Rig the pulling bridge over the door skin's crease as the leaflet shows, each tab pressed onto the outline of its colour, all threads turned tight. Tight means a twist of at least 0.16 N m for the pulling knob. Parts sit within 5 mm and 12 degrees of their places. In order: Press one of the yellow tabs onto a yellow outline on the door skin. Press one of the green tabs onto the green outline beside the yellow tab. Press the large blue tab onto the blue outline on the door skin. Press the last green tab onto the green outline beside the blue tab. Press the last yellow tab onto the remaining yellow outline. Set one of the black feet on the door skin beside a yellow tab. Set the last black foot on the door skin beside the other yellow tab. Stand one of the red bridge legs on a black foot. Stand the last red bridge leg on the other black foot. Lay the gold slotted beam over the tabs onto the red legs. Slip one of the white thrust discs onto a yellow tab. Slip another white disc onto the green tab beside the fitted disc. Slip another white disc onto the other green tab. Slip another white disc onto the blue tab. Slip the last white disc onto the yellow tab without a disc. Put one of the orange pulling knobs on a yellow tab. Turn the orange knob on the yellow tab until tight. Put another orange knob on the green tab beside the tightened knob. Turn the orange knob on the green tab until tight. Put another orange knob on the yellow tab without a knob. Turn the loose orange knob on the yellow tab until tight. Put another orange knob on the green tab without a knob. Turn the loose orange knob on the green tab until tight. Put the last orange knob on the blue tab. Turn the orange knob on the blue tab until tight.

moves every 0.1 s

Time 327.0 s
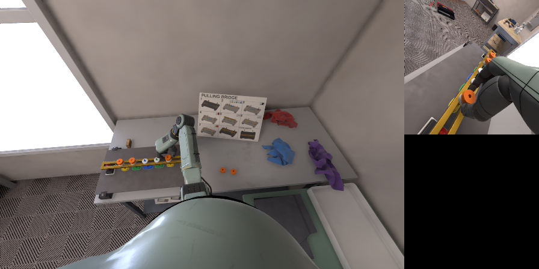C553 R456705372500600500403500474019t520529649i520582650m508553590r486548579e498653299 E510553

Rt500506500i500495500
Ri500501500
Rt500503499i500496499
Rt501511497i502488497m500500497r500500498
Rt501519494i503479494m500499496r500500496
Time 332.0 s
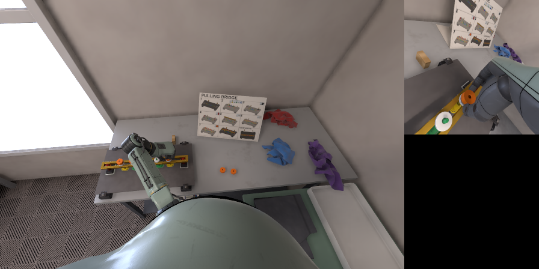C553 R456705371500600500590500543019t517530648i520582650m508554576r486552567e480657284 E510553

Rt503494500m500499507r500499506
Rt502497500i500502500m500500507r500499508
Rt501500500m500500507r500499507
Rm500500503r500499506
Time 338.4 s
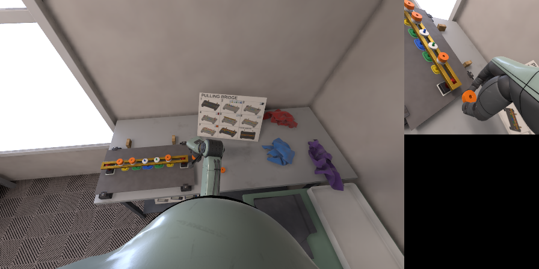C553 R493694366501600502442499582015t519533649i520578650m508554576r486552567e507667261 E510553

R459489504499467502500
R459490504500467501500
R458490503500468501500
R458491503499469501500
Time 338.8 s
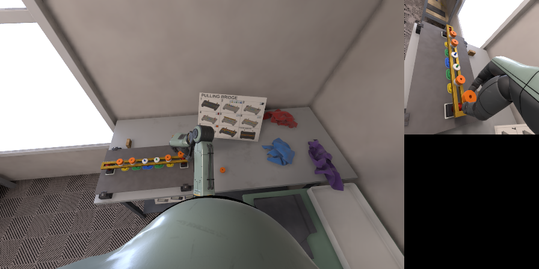C553 R476690367500600503413499549015t519533649i520578650m508554576r486552567e505664275 E510553

R459492503499468501500
R459492504499468501500
R459494504499468501500
R459496504499468501500
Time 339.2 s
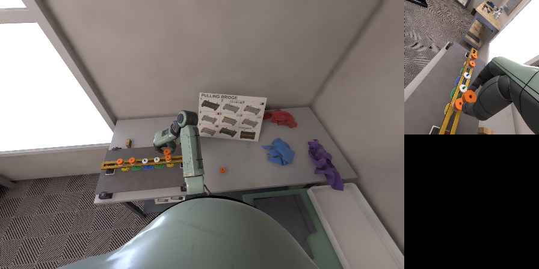C553 R456687369499600501400499496015t519533649i520578650m508554576r486552567e500658292 E510553

R460499503499470501500
R463503503500472501500
R471511502500477501500
R480518501500484501500
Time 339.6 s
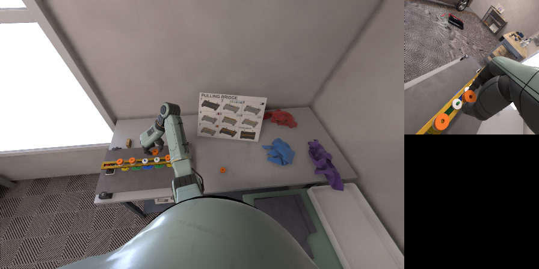C553 R441690370498600500409499458015t519533649i520578650m508554576r486552567e491649305 E510553

R490520500500492501500
R497517500
R500510500500500500500
hold
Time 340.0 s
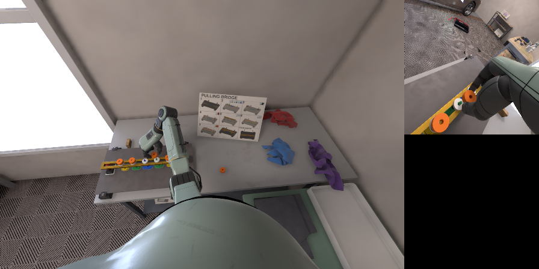C553 R439696370498600499412498453015t519533649i520578650m508554576r486552567e489647307 E510553

hold
R501507500501500501500
R501514500501500502500
R501514500
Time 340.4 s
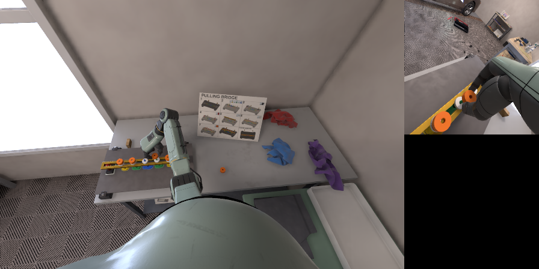C553 R439700370496600500412497453015t519533649i520578650m508554576r486552567e489648306 E510553

R501511500
R500509500
R500507500
R500504500
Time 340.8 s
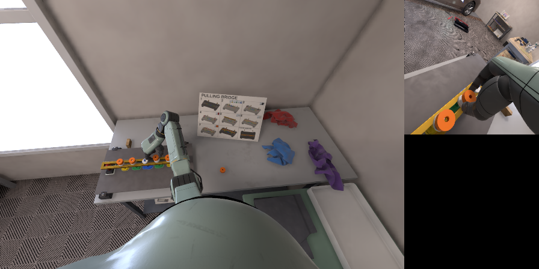C553 R440704370496600500412497453014t520533649i520578650m508554576r486552567e489648306 E510553

R500501500
hold
hold
R500500500500512500500
